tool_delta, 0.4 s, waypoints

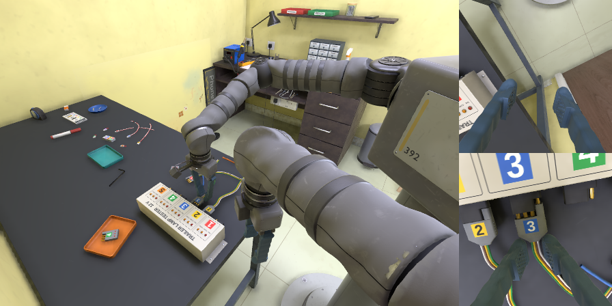R -91 592 545, 0 100 0, -78 0 63, 18. L 55 461 278, 0 100 0, 24 0 -97, 46. Camera 629, 0 60 80, 100 1 0

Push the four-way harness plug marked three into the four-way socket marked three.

R520499496499503501500 L500500500500500500500
